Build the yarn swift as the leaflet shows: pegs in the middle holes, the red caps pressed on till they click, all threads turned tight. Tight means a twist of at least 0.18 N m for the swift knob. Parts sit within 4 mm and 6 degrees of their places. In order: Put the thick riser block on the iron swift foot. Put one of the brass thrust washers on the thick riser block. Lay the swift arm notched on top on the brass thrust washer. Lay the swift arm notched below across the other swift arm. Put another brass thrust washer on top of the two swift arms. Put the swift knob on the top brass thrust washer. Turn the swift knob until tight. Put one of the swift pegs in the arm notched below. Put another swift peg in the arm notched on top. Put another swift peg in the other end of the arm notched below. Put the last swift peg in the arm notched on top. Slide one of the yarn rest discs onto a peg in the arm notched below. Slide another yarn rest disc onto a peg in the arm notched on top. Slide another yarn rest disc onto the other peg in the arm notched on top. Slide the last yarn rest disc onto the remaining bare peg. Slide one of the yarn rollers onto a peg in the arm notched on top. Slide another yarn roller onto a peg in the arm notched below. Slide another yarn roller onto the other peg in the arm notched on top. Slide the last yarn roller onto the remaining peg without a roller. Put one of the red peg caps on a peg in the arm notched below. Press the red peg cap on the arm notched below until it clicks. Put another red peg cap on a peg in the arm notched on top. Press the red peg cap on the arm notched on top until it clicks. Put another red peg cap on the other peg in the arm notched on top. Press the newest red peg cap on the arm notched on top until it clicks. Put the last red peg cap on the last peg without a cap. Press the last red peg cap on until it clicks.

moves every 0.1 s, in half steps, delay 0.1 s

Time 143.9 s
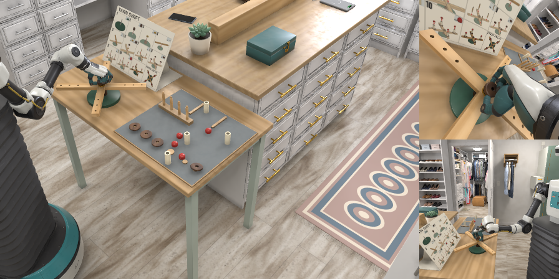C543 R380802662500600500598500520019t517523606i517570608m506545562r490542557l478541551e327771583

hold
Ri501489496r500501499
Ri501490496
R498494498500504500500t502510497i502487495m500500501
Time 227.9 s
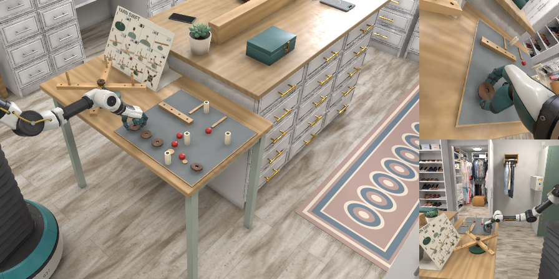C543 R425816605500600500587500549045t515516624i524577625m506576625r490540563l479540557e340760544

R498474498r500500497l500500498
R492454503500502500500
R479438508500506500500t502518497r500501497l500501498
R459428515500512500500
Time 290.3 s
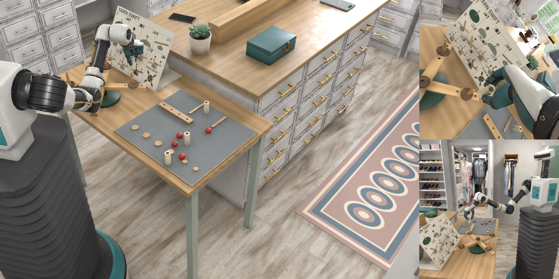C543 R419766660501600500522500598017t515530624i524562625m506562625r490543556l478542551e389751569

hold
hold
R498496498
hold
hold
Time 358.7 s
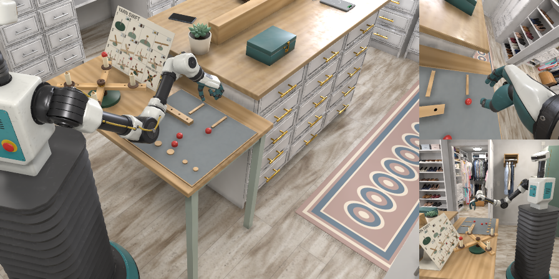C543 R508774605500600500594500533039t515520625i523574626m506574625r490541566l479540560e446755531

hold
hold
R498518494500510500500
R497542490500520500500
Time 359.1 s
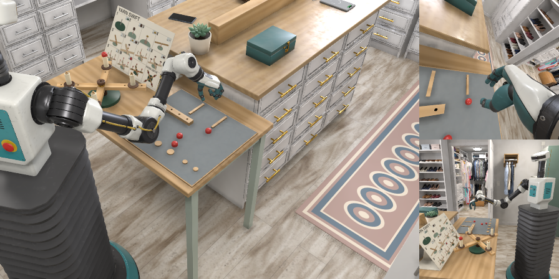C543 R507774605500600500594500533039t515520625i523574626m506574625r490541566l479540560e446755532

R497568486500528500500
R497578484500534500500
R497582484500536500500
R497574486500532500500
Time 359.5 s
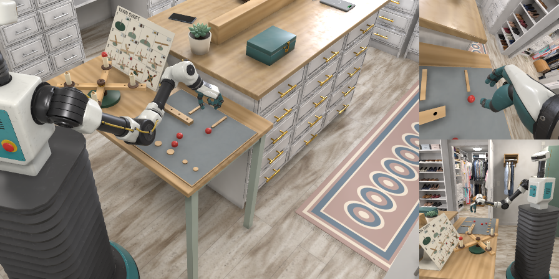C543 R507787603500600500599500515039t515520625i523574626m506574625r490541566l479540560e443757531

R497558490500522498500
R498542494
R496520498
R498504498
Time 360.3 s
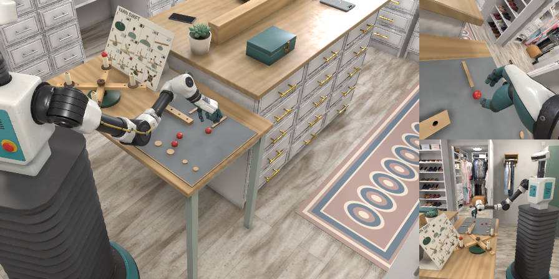C543 R507801601500600500600500499039t515520625i523574626m506574625r490541566l479540560e439759532

R498518498
R496540498500502500500
R494554498
R496552498
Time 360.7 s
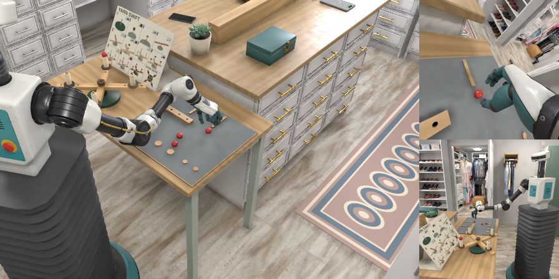C543 R507806601500600500600500498039t515520625i523574626m506574625r490541566l479540560e438759533

R498544498
R498528498
R498512498
hold
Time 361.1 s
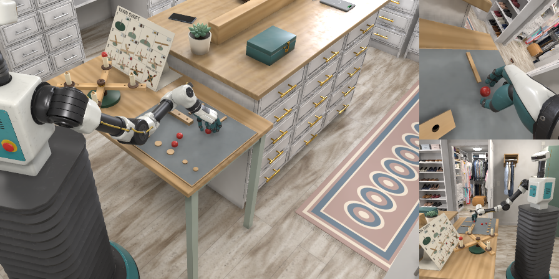C543 R507815601500600500600500498039t515520625i523574626m506574625r490541566l479540560e437759534

hold
R498496498
hold
Rt500506500i500494500m500495500
hold
Rt500506500i500494500m500495500
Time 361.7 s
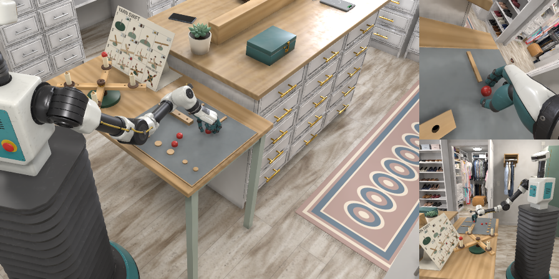C543 R507816601500600500600500498037t515521625i523573626m506573625r490541566l479540560e437759534

Rt500505500i500494500m500495500
Rt500505500i500494500m500495500
Rt500505500i500494500m500495500
Rt500500499i500500499m500495500
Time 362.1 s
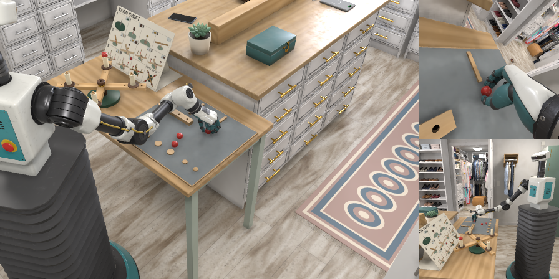C543 R507816601500600500600500498024t515527625i524565626m506566625r490541566l479540560e437759534

Rt500506498i500496498m500499499
Rt501513496i499493498m500497498r500500497l500500498
Rt502520495i499491498m500494497
Rt502519495i498490498m500493497r500500497l501500497
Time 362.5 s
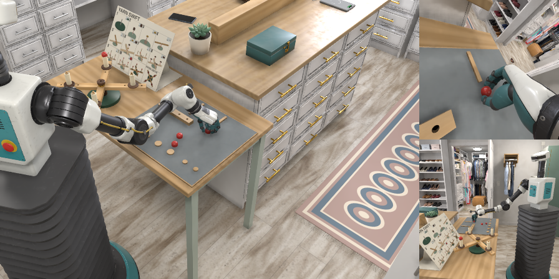C543 R507816601500600500600500498022t515527624i524564625m506565625r490541566l479540559e437759534

Rr500500497
Rt502517495i498489497m500492497r500500497l501501498
Rr500500497l500500498
Rr500500497l500500498
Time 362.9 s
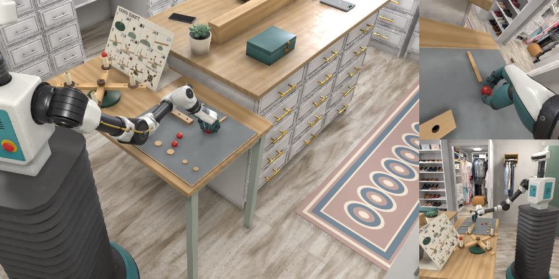C543 R507816601500600500600500498020t515529624i524564626m506565625r490540562l479540556e437759534

R498494498
R498482498r500501497l500501498
R496466498
R492446501500502500500
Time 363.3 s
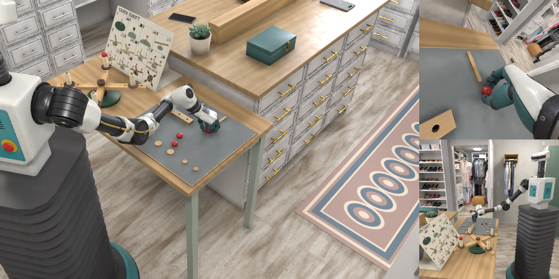C543 R507815601500600500600500498020t515529624i524564626m506565625r490541559l479540554e437759534

R484430501500504500500r500501498l500501498
R468414506500510500500
R455408509498516500500
R447410512498518500500r499501499
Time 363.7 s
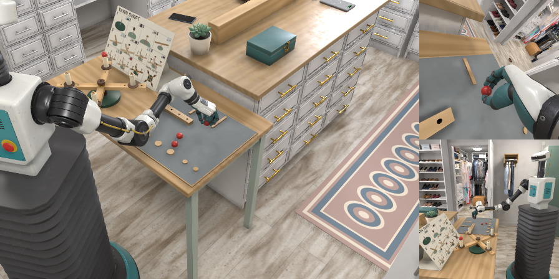C543 R504802602500600500600500494020t515529624i524564626m506565625r490542556l478542551e437760533

R449416510500516500500
R458432507500514500500
R470450506500510500500
R484472501
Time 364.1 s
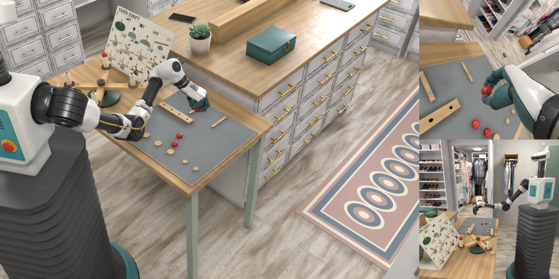C543 R494786604500600500599500483020t515529624i524564626m506565625r490542556l478542551e433758538

hold
hold
hold
B500502503
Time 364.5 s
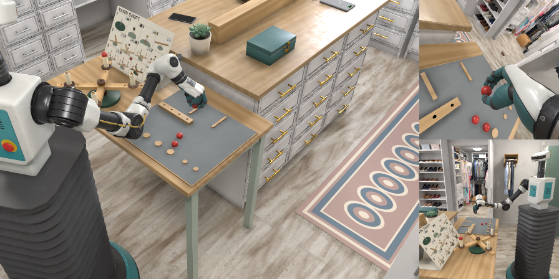C543 R493783604500600500598500481020t515529624i524564626m506565625r490542556l478542551e432757540

B500508513
B501518528
Rt503517495i498489496r500501500 B501527542
B501535553
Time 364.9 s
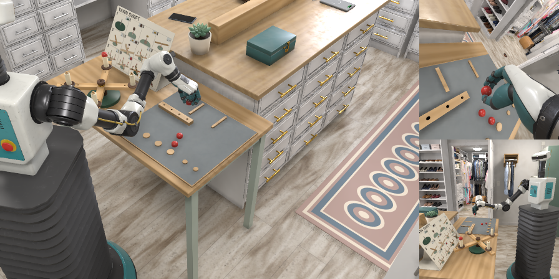C543 R482783612500600500599500487020t515529624i524564626m506565625r490542556l478542551e426757544

B501541563
B501545569
R502496496500502500500 B500546573
B500546573
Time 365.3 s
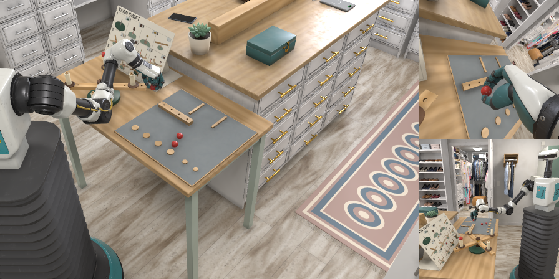C543 R439783638500600500600500506020t516529624i524564625m506564625r490543556l478542551e400757559

B500544569
R502498496 B500541564
B500535555
B501528543
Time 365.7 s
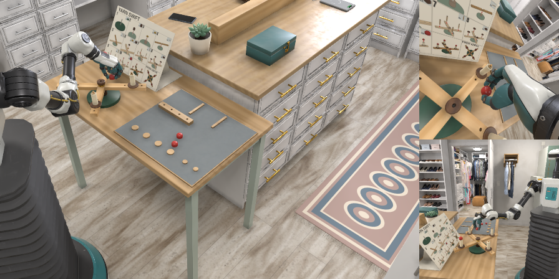C543 R391783654500600500597500525020t516529624i524564625m506564625r490543556l478542551e368757569

B501519530
B500509514
hold
hold
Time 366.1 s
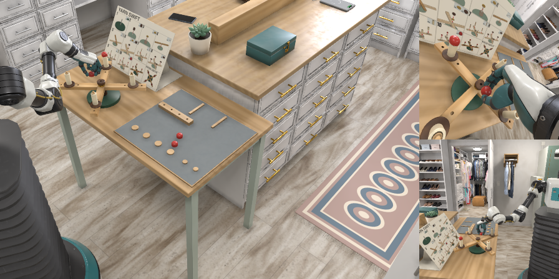C543 R372783658501600500595499532020t516529624i524564625m506564625r490543556l478542551e353757572

hold
hold
hold
hold
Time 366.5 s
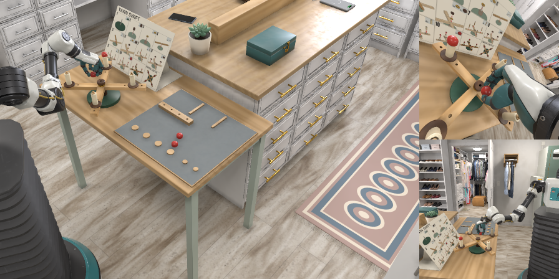C543 R374783658500600500595500532020t516529624i524564625m506564625r490543556l478542551e353757572

hold
hold
hold
hold
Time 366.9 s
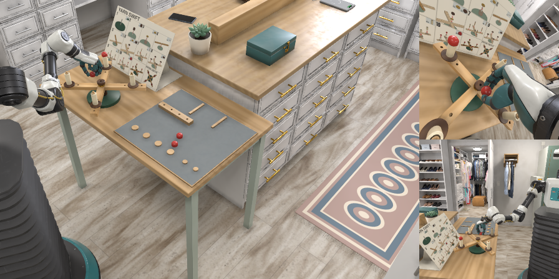C543 R373783658500600500595500532020t516529624i524564625m506564625r490543556l478542551e353757572

R476488500
R452478502
R426468506
R414464506
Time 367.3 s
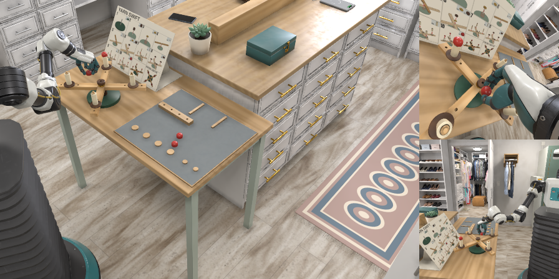C543 R367781658500600500595500532020t516529624i524564625m506564625r490543556l478542551e349756573

R412462509
R420466506500498500500
R432470505
R444476502
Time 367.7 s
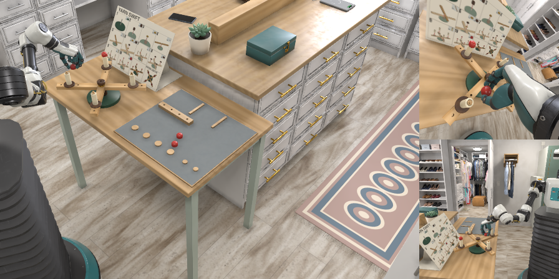C543 R350774660500600500595500533020t516529624i524564625m506564625r490543556l478542551e337751575

R458480501
R470486500
R484490499
hold
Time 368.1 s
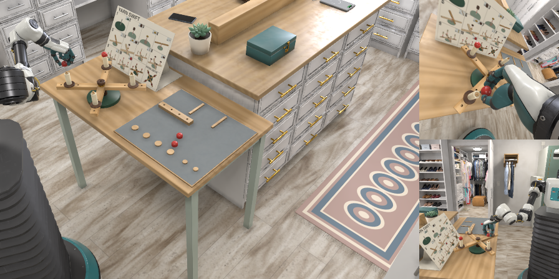C543 R342771661500600500594500533020t516529624i524564625m506564625r490543556l478542551e330747577

hold
hold
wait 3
R498516498
R498534500
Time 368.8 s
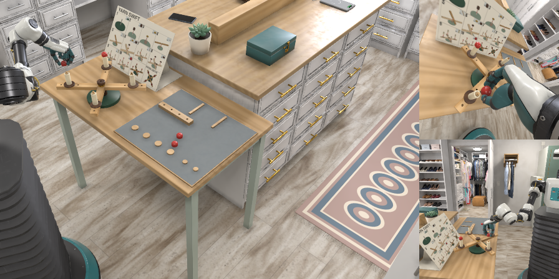C543 R342771661500600500594500533020t516529624i524564625m506564625r490543556l478542551e330747577

R498538498t501517495
R498526498
R500516498
R500508498
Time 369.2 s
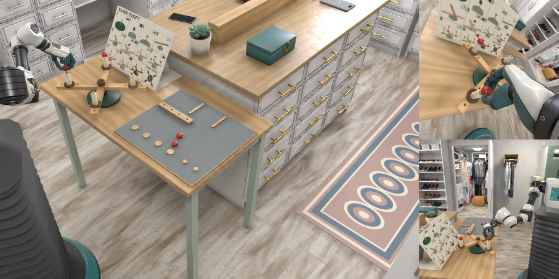C543 R342778661500600500594500533020t516529624i524564625m506564625r490543556l478542551e330749575

R500504496
R498504496
R498506498
R498506498
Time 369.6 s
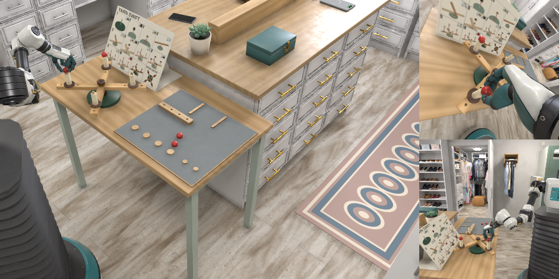C543 R342780661500600500594500533020t516529624i524564625m506564625r490543556l478542551e331749575

hold
hold
hold
Rt500509498i499495499m500497499
R500494498t500499500i500499500m500499500
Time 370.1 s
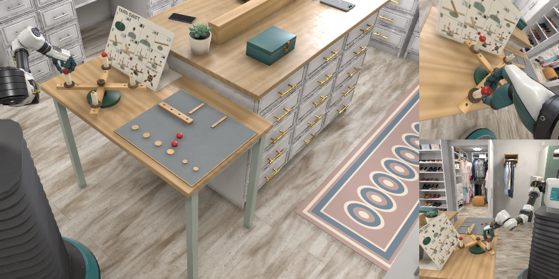C543 R342782661500600500594500533020t516529624i524564625m506564625r490543556l478542551e331750575

R500492498t500498500i500502500m500502500
R500488498t500497500i500504500m500504500
R500478498t500498500
R500470498
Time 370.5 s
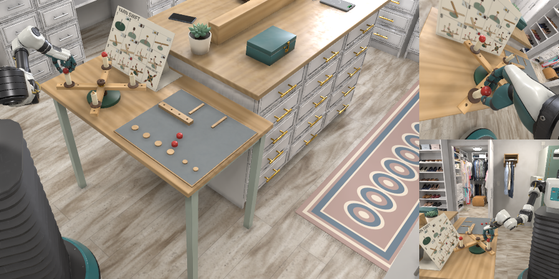C543 R342781661500600500594500533025t515526625i524566626m506566625r490543556l478542551e331749575

R500476496r500498504l501498502
R498488496r500499503l501497503
Rr500498507l500499504
Rr500500504l500499503
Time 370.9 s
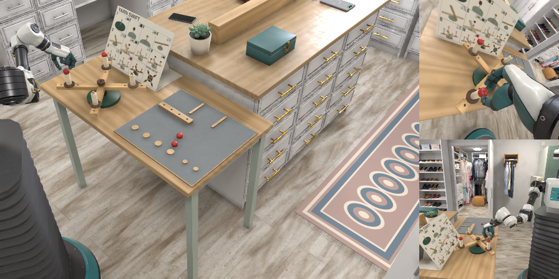C543 R342777661500600500594500533029t515524625i524568626m506568625r490542558l479540553e331749576

Ri499500500m500501500r500499503
Rt500506500i499494500m500495501r500499504l501499505
R500498498m500495501l501500504
Rt500506500i500493500m500495500
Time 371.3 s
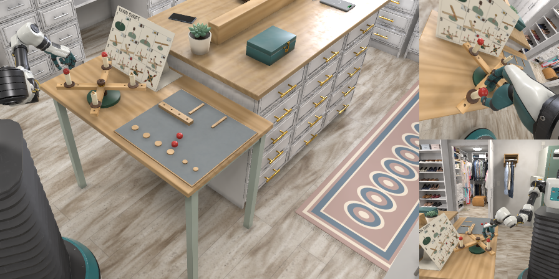C543 R342777661500600500594500533027t515525625i524567626m507568625r490540563l478539557e330748576

R500500498t500505499i500493499m500493499
Rt499505500i500494500
R498500496t499505500i500494500m500494500
R498504496i500495500m500495500
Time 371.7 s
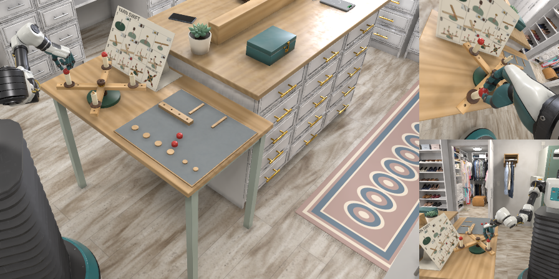C543 R342778661500600500594500533011t515533624i524558625m507559625r490540566l479539560e331749576

R498512496t500505500i500494500m500495500
R500518496t500506500i500495500m500501500
R500524496
R498528496t500508499
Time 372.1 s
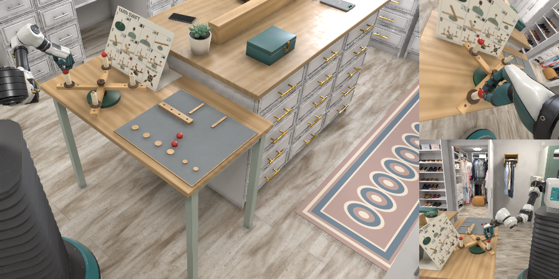C543 R342778661500600501594499533005t515535625i524553626m507556626r490540566l479539560e331749575

R498528496t501510496i498493497m499494498r500500499l500500499
R498528496r500500498l500500498
hold
R496528496t502510497r500501498
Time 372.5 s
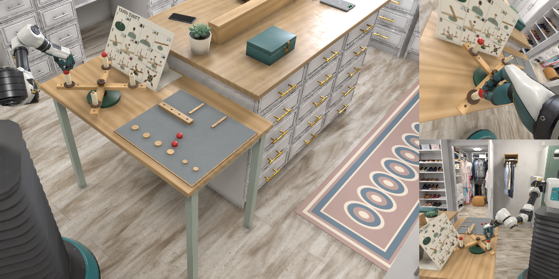C543 R343779661500600502595499533003t514537625i524552626m506558625r490540565l479539559e331749575

hold
hold
R496506494t502508498i499497499m500497499
R500484494t502498499i501507500m501505500r500500501
R520462495498496500500t501487500i501516501m501514500r500500502l500500502
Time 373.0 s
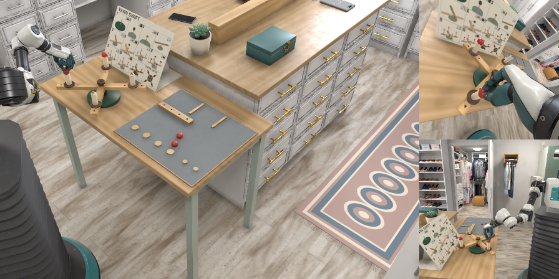C543 R343778661500600501595500533003t514536625i524552626m506557625r490541563l479539558e331749576

R544448495500494500500t500481500i501519500m500517500
R567468489500492500500i499516499m500512500r500500502
R577494486500490500500t500493500i499509499
R567508489500490500500
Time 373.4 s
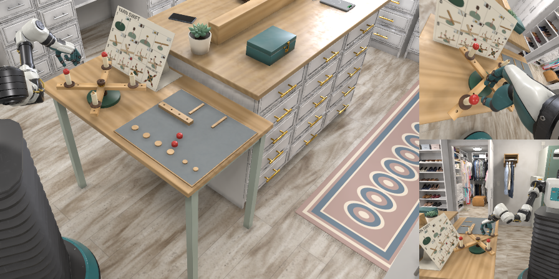C543 R350772661500600500593500536034t515522624i524570626m506572625r490541565l478539559e336750576

R546504495
R522500496
R504498498500498498500
hold
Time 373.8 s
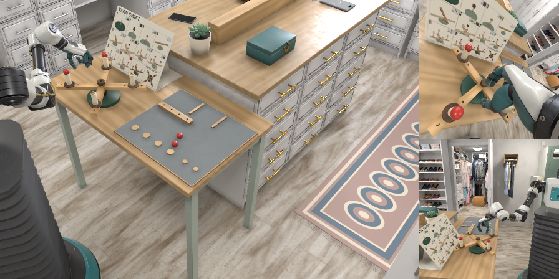C543 R361774660499600500591501540039t515520624i524574625m506574625r490541566l478539560e344754574

hold
hold
B501501497
B504503490
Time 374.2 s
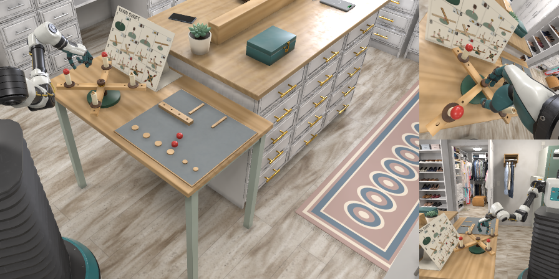C543 R361774660500600500591500541039t515520624i524574625m506574625r490541566l478539560e344754574

B509506479
B514509467
R496498500 B518512456
B523514446
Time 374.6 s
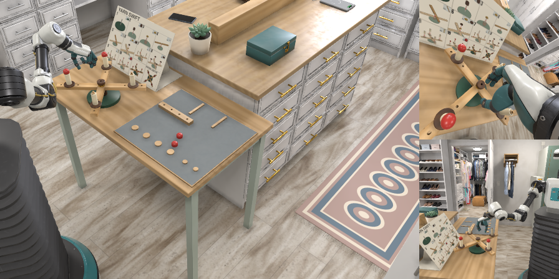C543 R368774659500600500593500536039t515520624i524574625m506574625r490541566l478539560e345754575

B526516438
B529518432
B531519426
B533520422
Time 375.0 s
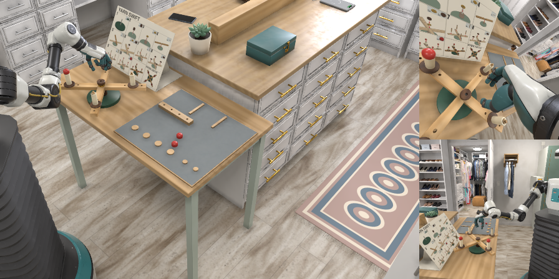C543 R386774655500600500598500519039t515520624i524574625m506574625r490541566l478539560e349754576

B533520422
B534520421
B533520422
B531519426
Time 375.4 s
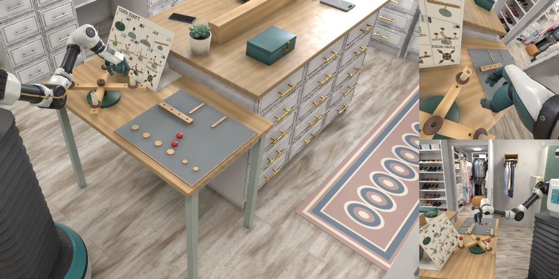C543 R408774644500600500600500495039t515520624i524574625m506574625r490541566l478539560e355754576

B529518432
B526516440
B522514447
B517511457
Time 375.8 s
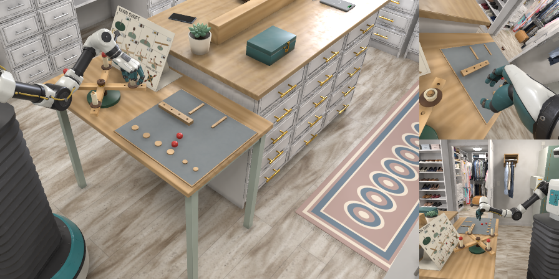C543 R426774631500600500597500475039t515520624i524574625m506574625r490541566l478539560e359754575

B513508468
B508505480
B504503491
hold
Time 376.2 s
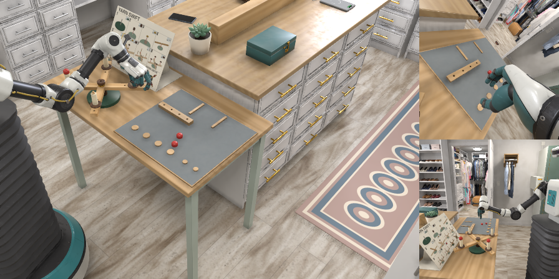C543 R433774623500600500594500465039t515520624i524574625m506574625r490541566l478539560e361754574

hold
hold
hold
R513506483
